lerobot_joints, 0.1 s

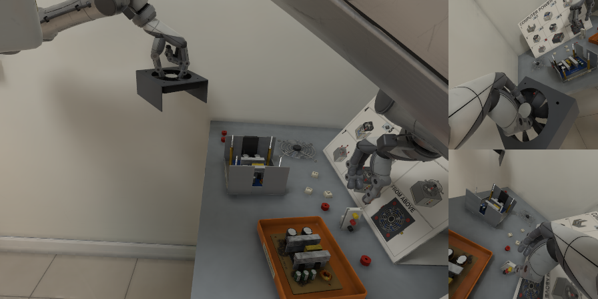R joints 6 62 -24 111 67 -49 -16, 526 -393 107, 0 0 -100, 73 68 0, 28, tips 15 28 134, 26 72 135, 7 72 135, -11 43 71. L joints 22 44 -38 131 34 -77 29, 530 162 208, 0 0 -100, -83 56 1, 22, tips 14 -24 134, 16 -75 135, 7 -49 67, -11 -47 60. Torso joints 849. Base. Camera -1 -447 438, 69 52 -50, 63 -77 7
{"right_j1.pos": 5.7, "right_j2.pos": 61.6, "right_j3.pos": -23.7, "right_j4.pos": 110.7, "right_j5.pos": 66.9, "right_j6.pos": -49.2, "right_j7.pos": -15.7, "right_grip.pos": 27, "right_thumb_x.pos": 14.9, "right_thumb_y.pos": 28.5, "right_thumb_z.pos": 134.0, "right_index_x.pos": 25.6, "right_index_y.pos": 72.4, "right_index_z.pos": 135.3, "right_middle_x.pos": 7.3, "right_middle_y.pos": 72.5, "right_middle_z.pos": 134.8, "right_ring_x.pos": -10.7, "right_ring_y.pos": 43.4, "right_ring_z.pos": 71.1, "left_j1.pos": 22.3, "left_j2.pos": 44.0, "left_j3.pos": -38.4, "left_j4.pos": 130.8, "left_j5.pos": 34.1, "left_j6.pos": -77.1, "left_j7.pos": 28.9, "left_grip.pos": 21, "left_thumb_x.pos": 14.2, "left_thumb_y.pos": -23.9, "left_thumb_z.pos": 133.6, "left_index_x.pos": 16.5, "left_index_y.pos": -75.2, "left_index_z.pos": 135.0, "left_middle_x.pos": 6.8, "left_middle_y.pos": -48.8, "left_middle_z.pos": 67.5, "left_ring_x.pos": -10.9, "left_ring_y.pos": -46.9, "left_ring_z.pos": 60.3, "t1.pos": 848.8, "forward.pos": 0.0, "left.pos": 0.0, "turn_left.pos": 0.0}

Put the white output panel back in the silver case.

{"right_j1.pos": 5.6, "right_j2.pos": 61.1, "right_j3.pos": -24.2, "right_j4.pos": 109.9, "right_j5.pos": 66.4, "right_j6.pos": -48.9, "right_j7.pos": -16.2, "right_grip.pos": 27, "right_thumb_x.pos": 15.1, "right_thumb_y.pos": 28.0, "right_thumb_z.pos": 134.3, "right_index_x.pos": 25.6, "right_index_y.pos": 72.4, "right_index_z.pos": 135.3, "right_middle_x.pos": 7.3, "right_middle_y.pos": 72.5, "right_middle_z.pos": 134.8, "right_ring_x.pos": -10.7, "right_ring_y.pos": 43.4, "right_ring_z.pos": 71.2, "left_j1.pos": 22.4, "left_j2.pos": 44.0, "left_j3.pos": -38.3, "left_j4.pos": 131.0, "left_j5.pos": 34.1, "left_j6.pos": -77.3, "left_j7.pos": 29.0, "left_grip.pos": 7, "left_thumb_x.pos": 5.2, "left_thumb_y.pos": -52.9, "left_thumb_z.pos": 124.0, "left_index_x.pos": 20.4, "left_index_y.pos": -47.7, "left_index_z.pos": 125.3, "left_middle_x.pos": 6.9, "left_middle_y.pos": -48.1, "left_middle_z.pos": 67.7, "left_ring_x.pos": -10.9, "left_ring_y.pos": -47.0, "left_ring_z.pos": 60.3, "t1.pos": 849.0, "forward.pos": 0.0, "left.pos": 0.0, "turn_left.pos": 0.0}
